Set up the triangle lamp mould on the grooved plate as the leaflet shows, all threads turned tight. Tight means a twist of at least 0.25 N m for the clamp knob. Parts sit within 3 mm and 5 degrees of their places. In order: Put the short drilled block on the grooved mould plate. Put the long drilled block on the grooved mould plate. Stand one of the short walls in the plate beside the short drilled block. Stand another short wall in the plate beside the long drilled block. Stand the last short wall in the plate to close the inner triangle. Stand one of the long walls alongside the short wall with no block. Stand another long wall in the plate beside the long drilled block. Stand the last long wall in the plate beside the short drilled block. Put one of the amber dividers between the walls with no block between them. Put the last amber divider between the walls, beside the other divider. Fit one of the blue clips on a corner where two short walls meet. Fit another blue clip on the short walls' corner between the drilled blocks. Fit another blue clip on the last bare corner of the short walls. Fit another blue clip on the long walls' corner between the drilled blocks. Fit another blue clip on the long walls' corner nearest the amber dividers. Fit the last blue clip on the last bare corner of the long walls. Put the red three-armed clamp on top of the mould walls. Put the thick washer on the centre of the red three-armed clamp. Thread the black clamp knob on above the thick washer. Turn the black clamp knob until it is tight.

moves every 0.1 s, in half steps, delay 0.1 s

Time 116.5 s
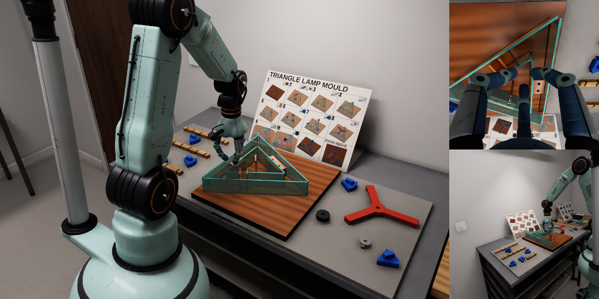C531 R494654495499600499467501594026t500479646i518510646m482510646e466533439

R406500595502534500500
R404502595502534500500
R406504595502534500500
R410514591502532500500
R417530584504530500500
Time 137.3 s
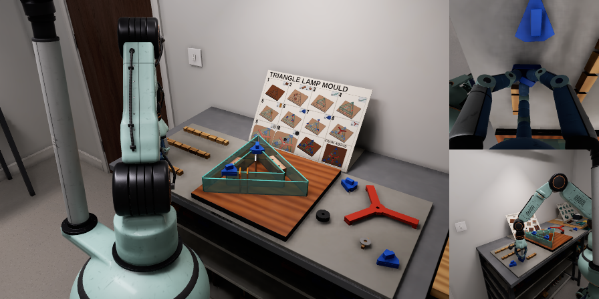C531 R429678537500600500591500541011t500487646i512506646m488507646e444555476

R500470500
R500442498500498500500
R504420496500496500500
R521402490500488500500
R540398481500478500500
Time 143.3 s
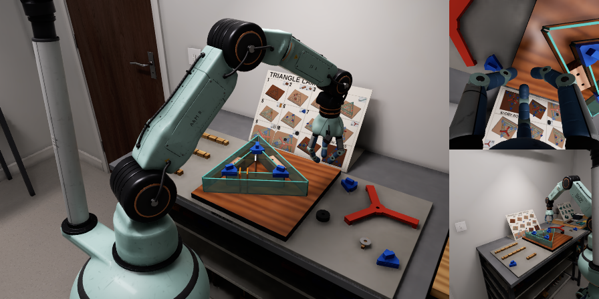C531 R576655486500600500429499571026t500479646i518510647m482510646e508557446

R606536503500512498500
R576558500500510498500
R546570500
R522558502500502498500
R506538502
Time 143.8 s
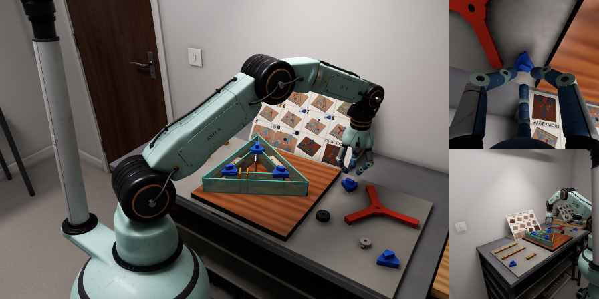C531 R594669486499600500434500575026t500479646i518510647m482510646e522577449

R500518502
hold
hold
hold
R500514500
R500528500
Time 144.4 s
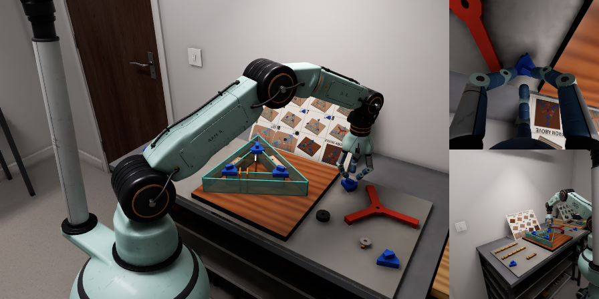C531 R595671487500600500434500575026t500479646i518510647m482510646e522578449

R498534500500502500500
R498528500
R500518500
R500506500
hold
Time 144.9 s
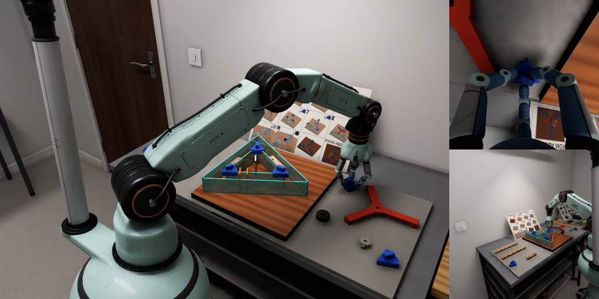C531 R594678487500600500435500576026t500479646i518510647m482510646e523581450

Rt500505500i495497500m504498500
hold
Ri495497500m504498500
Rt500505500i495497500m504497500
Ri495497500m504497500
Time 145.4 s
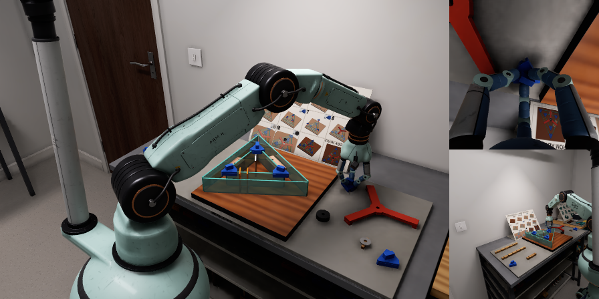C531 R594678487500600500435500576017t500484646i513508647m486508647e523581450

Rt500504500i495497499m504497500
Rt500501499i496498498m503499498
Rt500505497i492496495m507497496
Rm507496495
hold
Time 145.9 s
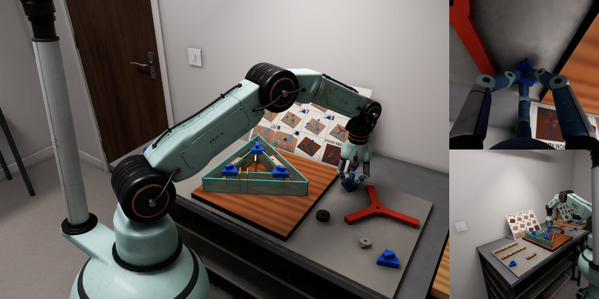C531 R594678487500600500435500576012t500486646i511506647m487507646e523581450

Rm507497497
hold
hold
R500488500
R500470500
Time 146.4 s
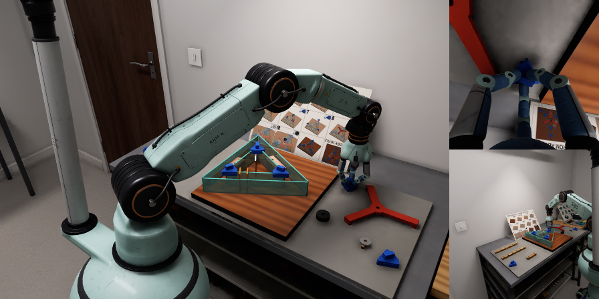C531 R594677487500600500435500576012t500486646i511506647m487507646e523580449

R496442504500502500500
R487420511500504500500
R464412529500512500500
R440420547500520500500
R418446566500526500500
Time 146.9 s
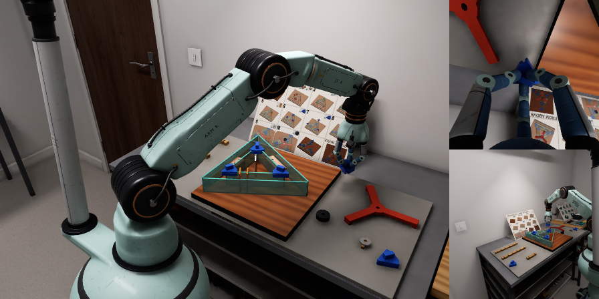C531 R587658492501600501442500581012t500486646i511506647m487507646e515568450

R408474575500530502500
R401492580500532502500
R403498580500532502500
R401500580500534502500
R401500580500534500500
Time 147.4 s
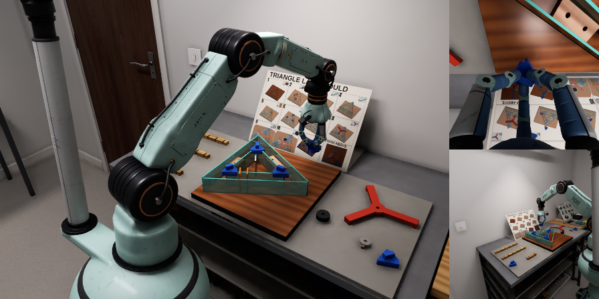C531 R561654513501600500469500595012t500486646i511506647m487507646e501560458

R403500578500532500500
R403500578502532502500
R401500580502534502500
R403500578500532500500
R414500571500528500500
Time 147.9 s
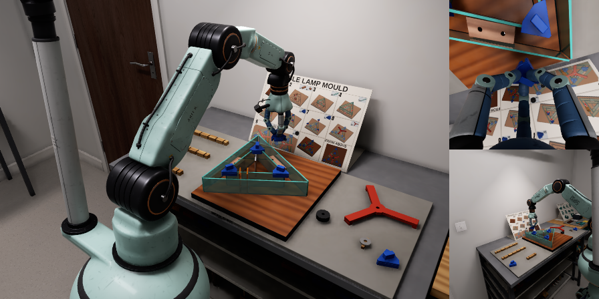C531 R534654535501600500499500600012t500486646i511506647m487507646e489559467

R427502560502524502500
R453510538502516502500
R476516518500508502500
R494514505
R500506502502500500500
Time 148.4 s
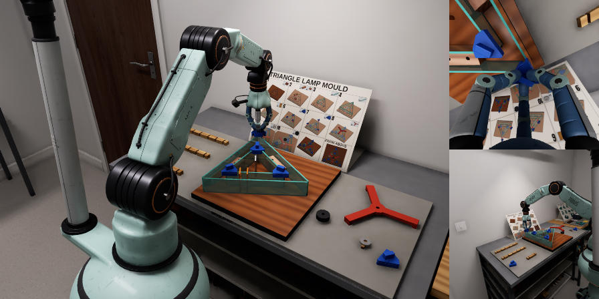C531 R523657544500600500512500599012t500486646i511506647m487507646e485562472

R500500500
hold
hold
R500506500t500503499i495497498m506498498
R498514498500502498500t500502499i496498498m505498498
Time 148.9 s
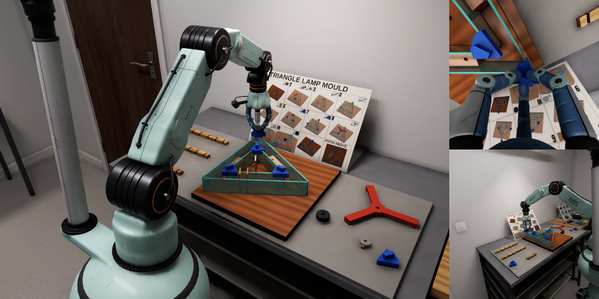C531 R523657544501600501512499599012t500486646i511506647m487507647e485562472

R498518498m505499498
R500518500m504499498
R500518500t500502499i496498498
R500516500
hold
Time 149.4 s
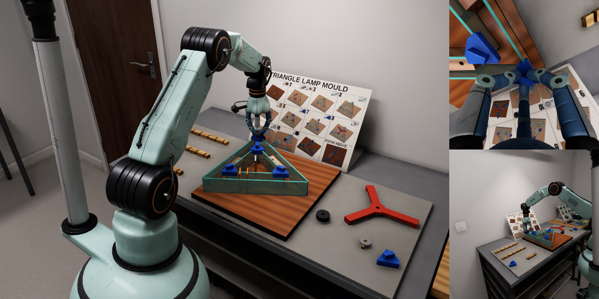C531 R523662544502600501513499599012t500486646i512506647m487507647e485563473

R500504500i496499498m503499498
hold
Rt500501500
Ri498499499m503499499
Ri499499500m501500500
Rt500499500i501500500m499501500
Rt500497500i503502500m497502500
Rt500495500i504503500m496502500
hold
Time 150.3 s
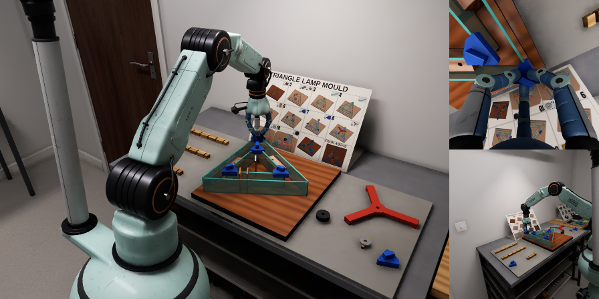C531 R523663544502600501513499599017t500484646i513507647m485509646e485563473

Ri503502500
hold
hold
hold
R500488500
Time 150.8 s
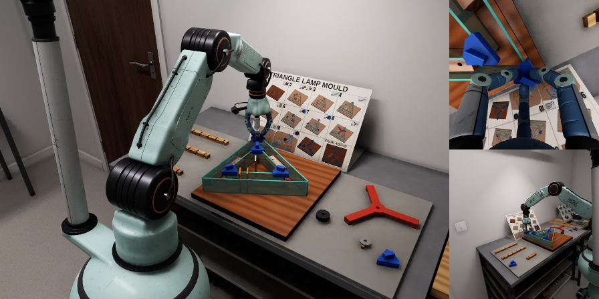C531 R523663544502600501513499599023t500481646i516509647m483510646e486563473

R498474500t500499500i502501500
R486464501
R470462502t500499500
R441476505t500499500m499501500
R413492507500498500500
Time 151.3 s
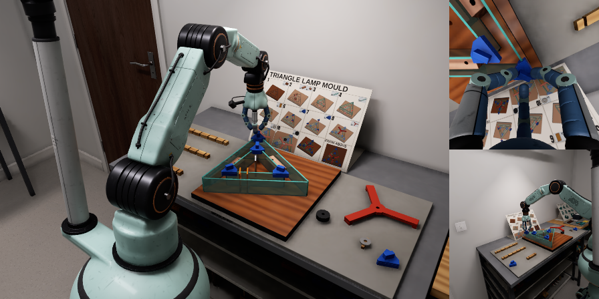C531 R518655544502600501513499599025t500480646i518510647m483510646e481558471

R393500507
R381498508498496502500
R379500508
R377500508500498502500
R379500508
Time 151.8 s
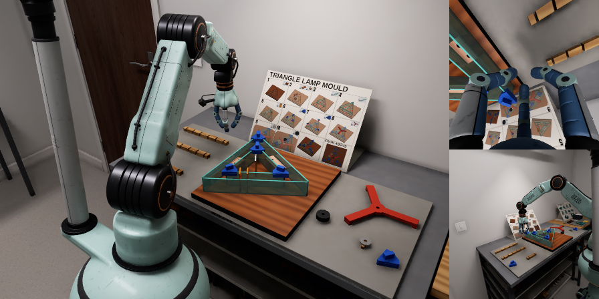C531 R488655546502600500510500599026t500479646i518510647m482511646e468552470

R379500510500498500500
R379500508500496502500
R379500508500496502500
R381500508
R381500510500498502500
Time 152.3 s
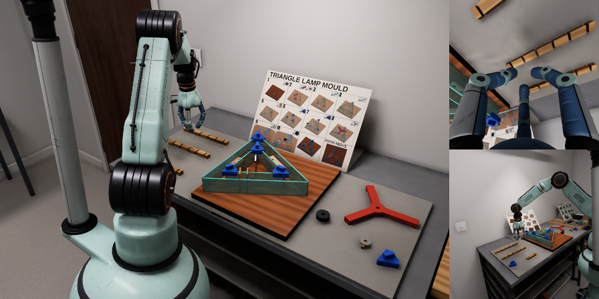C531 R455655548502600501508499600026t500479646i518510647m482511646e454551472

R379500510
R381504508500498502500
R385518509500496502500
R395536508
R425556506
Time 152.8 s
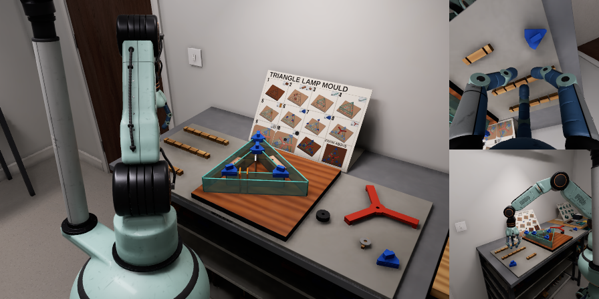C531 R423657551501600500505500600026t500479646i518510647m482511646e440556476

R455568504
R480556502
R494536500
R500518498
hold
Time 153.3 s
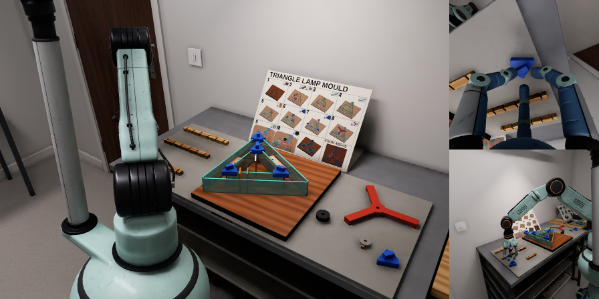C531 R414671551501600500505500600026t500479646i518510647m482511646e436562481

R500500500
hold
R500502500
R500514500
R500526502500498500500
R500532502
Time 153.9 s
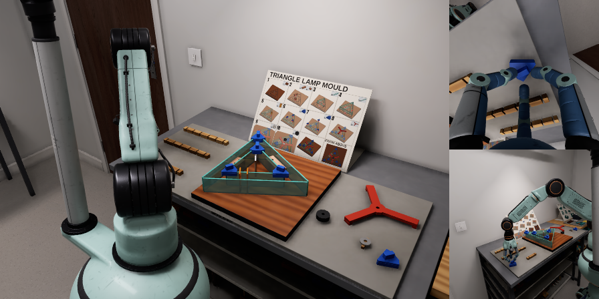C531 R414674551500600500505500600026t500479646i518510647m482511646e436563482

R500530502
R500518500
hold
hold
Rt500505500i495498500m504498500
hold
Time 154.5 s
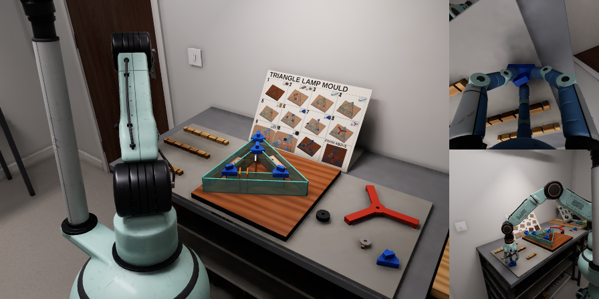C531 R414678551500600500504500600026t500479646i518510647m482511646e436565483

Ri495498500m504498500
Rt500505500i495497500m504497500
Rt500505500i496497500m504497500
Ri495497500m504497500
Rt500501499i498498499m502499499
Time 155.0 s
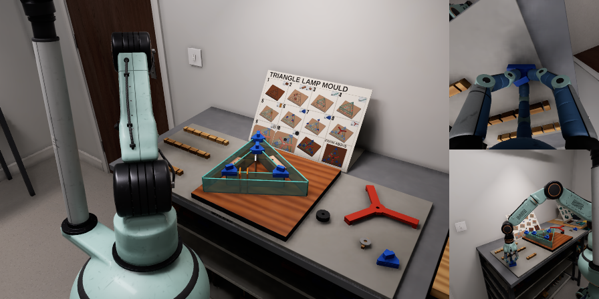C531 R414678551500600500504500600013t500486647i512507648m487508647e436565483

Rt500504497i494496496m506496496
Rt500506497i492495495m507496496
hold
Ri494497497
hold
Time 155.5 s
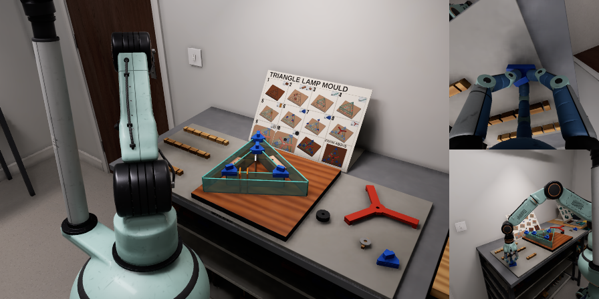C531 R414678551500600500504500600011t500487646i511507647m488507646e436565483

hold
R500488500
R500470500
R504442496500498500500
R511420487500494500500
R531414464500486500500
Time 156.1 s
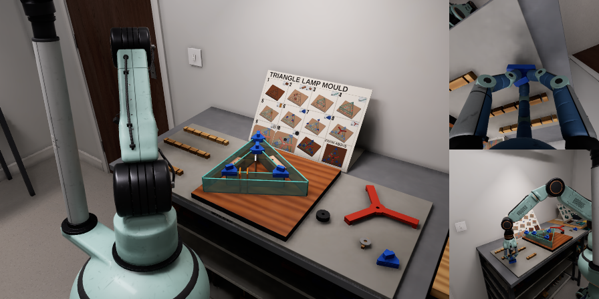C531 R415666550500600501503499600011t500487646i511507647m488507646e437559479

R553420442500476500500
R570446423500468500500
R579474412498464500500
R586492407498462498500
R586498407498462498500
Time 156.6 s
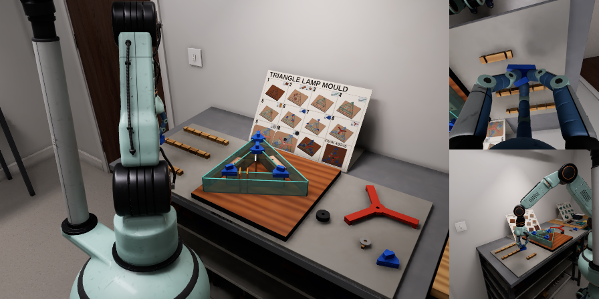C531 R434654530500600502474498597011t500487646i511507647m488507646e448541460

R586500405498460498500
R586500405498460500500
R586500405498462500500
R584500404498462498500
R586500405498460498500
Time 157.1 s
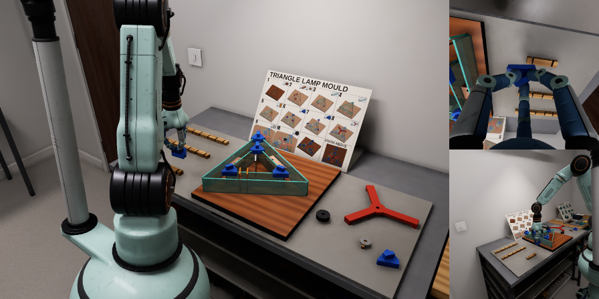C531 R457654505500600502441499581011t500487646i511507647m488507646e457532440

R584500406498462498500
R575502416498466498500i494496497m506495497
R564502429498470498500
R542510455498480498500
R522516478498490498500
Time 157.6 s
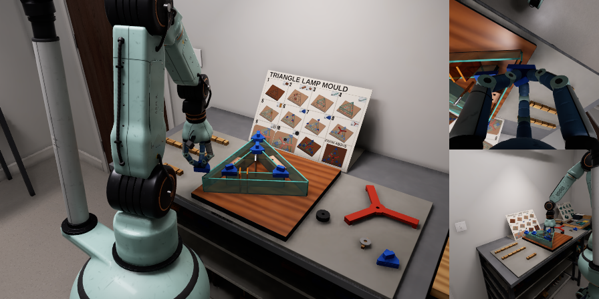C531 R475656484500600501420499560011t500487647i511507647m487507647e459528427

R509514493
hold
hold
hold
R500506500500500498500t500504498i495497497m505496497
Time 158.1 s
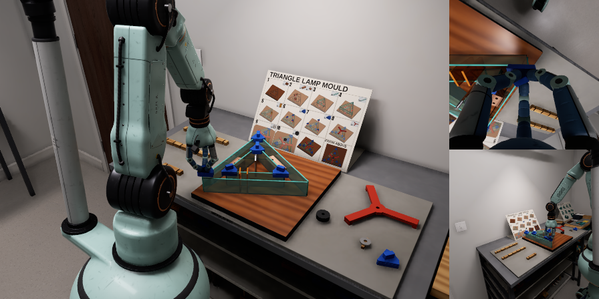C531 R476657484500600501420500560011t500487647i511507647m487507647e459529428

R498514498500498496500t500503498i496497498m504497498
R498518498i497497498m503497498
R500518500
R500518500t500503499i498498499m503498498
R500516500i498499499
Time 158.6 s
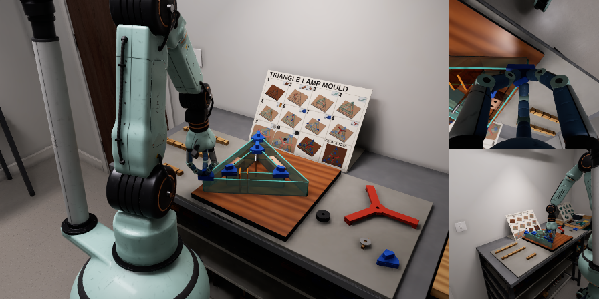C531 R476661483502600501419501559012t500486646i511506647m487507646e460530431

R500510500m502498499
Rt500503499
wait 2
Rt500501499i499499499m501499499
Rt500500499i500499500m501500500
Rt500498500i502501500m498501500
Rt500496500i504502500m496502500
Rt500494500i506504500m495503500
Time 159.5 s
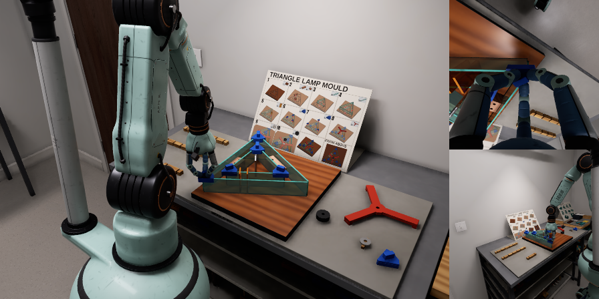C531 R476663483502600501419501559016t500484646i513507646m485508646e461530433

Rt500495500i505503500
Rm498501500
hold
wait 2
R500486500
R502474498500502500500m500501500
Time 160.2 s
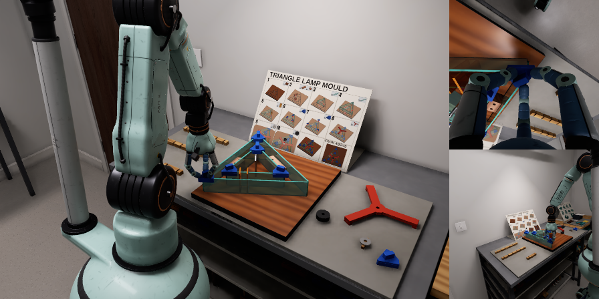C531 R476662483502600501419501559026t500479646i518510646m482510646e460530432

R511464491500508500500
R525464484500514500500
R553476468500528500500
R576492452500542500500
R595500439500552500500
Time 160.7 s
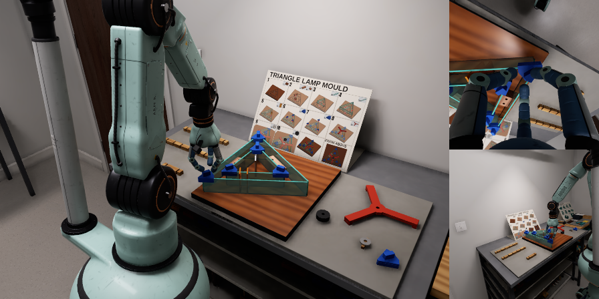C531 R484655478502600501430501571026t500479646i518510646m482511646e459528423

R604502434500558500500
R606500432500560500500
R606500432500560500500
R606500432498560500500
R608502430498560498500
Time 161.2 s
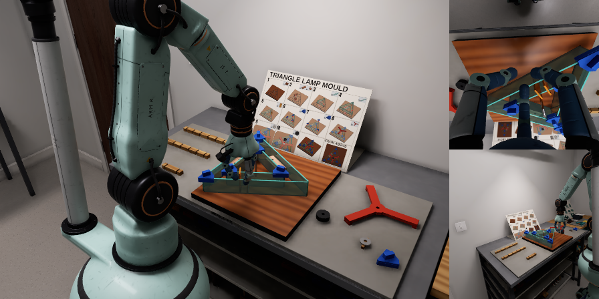C531 R514655459500600501481499598026t500479646i518510646m482511646e465529424

R608502430498560498500
R608502430498560500500
R608500430498560500500
R608500432498558498500
R608502432498560498500
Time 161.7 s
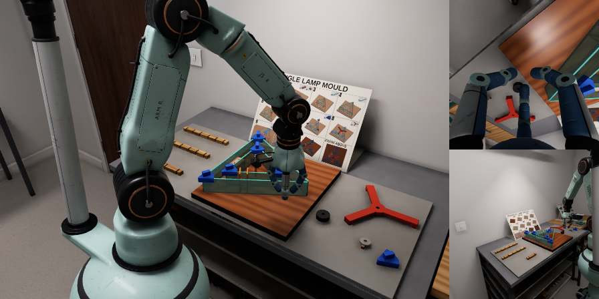C531 R540655442500600501530499595026t500479646i518510646m482511646e481533424

R608502430498560500500
R608502430498560500500
R608502430498560498500
R608502432498560498500
R608504432498560498500
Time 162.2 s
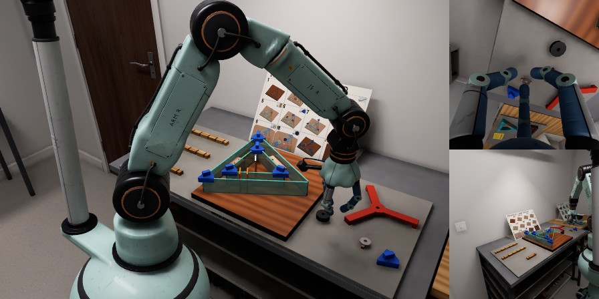C531 R569655424500600500576500565026t500479646i518510646m482511646e501542419

R604518434498556500500
R595536441500552500500
R570558457500538498500
R542572473498524498500
R519560489
